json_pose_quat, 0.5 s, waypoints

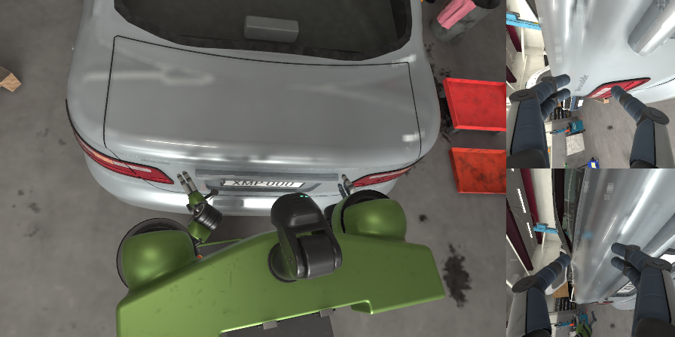R 280 -420 1234, 97 15 -20, -15 -31 -94, 59, tips 0 -39 145, 12 38 146, -12 38 146. L 396 160 1104, 88 34 -34, -30 -17 -94, 59, tips 0 39 145, 12 -38 146, -12 -38 146. Camera 25 152 2325, 30 -20 -93, -17 -97 16
{"right": {"position": [0.280, -0.420, 1.234], "rotation": [0.415, -0.655, 0.414, -0.477], "gripper": 0.059, "thumb": [0.000, -0.039, 0.145], "index": [0.012, 0.038, 0.146], "middle": [-0.012, 0.038, 0.146]}, "left": {"position": [0.396, 0.160, 1.104], "rotation": [0.464, -0.686, 0.447, -0.338], "gripper": 0.059, "thumb": [0.000, 0.039, 0.145], "index": [0.012, -0.038, 0.146], "middle": [-0.012, -0.038, 0.146]}}

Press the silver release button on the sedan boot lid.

{"right": {"position": [0.279, -0.423, 1.065], "rotation": [0.432, -0.466, 0.541, -0.550], "gripper": 0.060}, "left": {"position": [0.360, 0.040, 1.065], "rotation": [0.502, -0.480, 0.600, -0.396], "index": [0.012, -0.038, 0.147], "middle": [-0.012, -0.038, 0.147]}}
